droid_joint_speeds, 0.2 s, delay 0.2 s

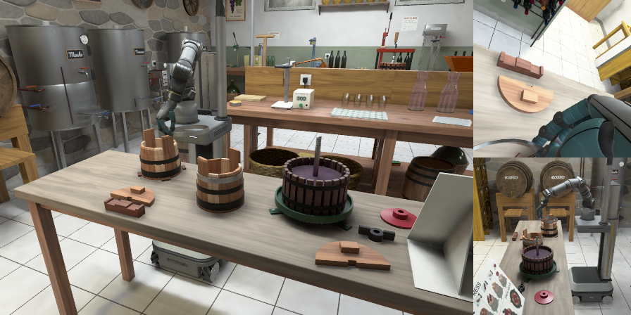R joints -55 33 -32 81 -6 60 69, 506 223 206, -17 14 -98, 78 -59 -22, 0, tips 12 35 104, 23 41 104, 5 45 105. Torso joints 539. Base. Camera 1387 861 514, -86 -37 -36, -39 92 0

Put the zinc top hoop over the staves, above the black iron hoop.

[0.23, -0.45, -0.13, 0.51, -0.13, -0.26, -0.39, 1.00, -0.002, 0.005, -0.001, 0.000, 0.000, 0.000, 0.000, 0.000, 0.000, 0.000, 0.000, 0.000, 0.00]
